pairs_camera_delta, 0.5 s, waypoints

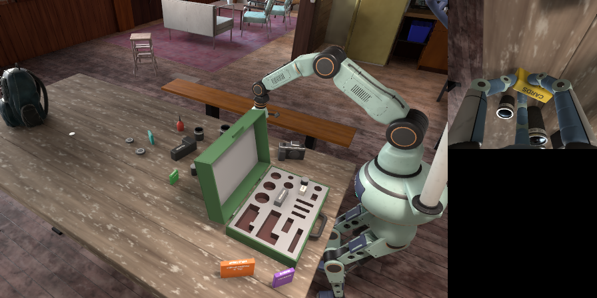R 176 -94 1538, -2 79 61, -72 41 -56, 22, tips 0 -19 146, 16 9 146, -17 9 146. Base. Camera 921, 1 -80 -60

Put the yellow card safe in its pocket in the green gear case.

position x=+72 y=-1 z=-170 rotation rx=+0.7 ry=-2.2 rz=-3.0 grip=-15 thumb thumb_x=+0 thumb_y=+9 thumb_z=-4 index index_x=-14 index_y=-5 index_z=-7 middle middle_x=+13 middle_y=-6 middle_z=-7 | base forward=+0 left=+0 turn_left=+0.0
